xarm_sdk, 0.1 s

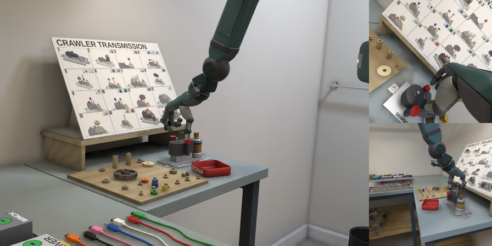R 644 -125 83, 2 -1 -100, 97 -23 2, 12, tips 18 28 106, 18 66 108, 7 43 75. Base. Camera 125 1036 336, 39 -91 -17, -92 -40 5
arm.set_servo_cartesian([644.2, -125.5, 83.1, 178.9, 0.4, 76.9])
arm.set_gripper_position(106)
arm.move_thumb(17.7, 27.5, 106.3)
arm.move_index(17.6, 65.9, 108.2)
arm.move_middle(6.6, 43.1, 74.6)
base.move(0.0, 0.0, 0.0)

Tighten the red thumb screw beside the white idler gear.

arm.set_servo_cartesian([652.8, -128.6, 82.0, 179.7, 1.5, 78.9])
arm.set_gripper_position(102)
arm.move_thumb(17.8, 28.0, 106.3)
arm.move_index(17.4, 65.4, 108.1)
arm.move_middle(6.6, 43.1, 74.7)
